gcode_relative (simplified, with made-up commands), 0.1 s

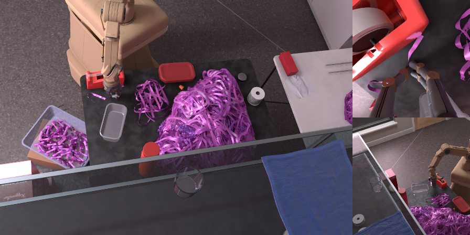R 280 -215 18, -5 9 -99, 88 48 0, 0, tips 0 -4 124, 10 3 125, -10 4 124. Camera 914 -679 1445, -24 38 -89, 66 74 14

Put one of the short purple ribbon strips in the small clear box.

G91 G1 X-0.1 Y0.0 Z9.4
M100 (thumb) 0.0 1.3 0.4
M100 (index) 0.0 -2.7 -0.8
M100 (middle) 0.0 -2.2 0.5
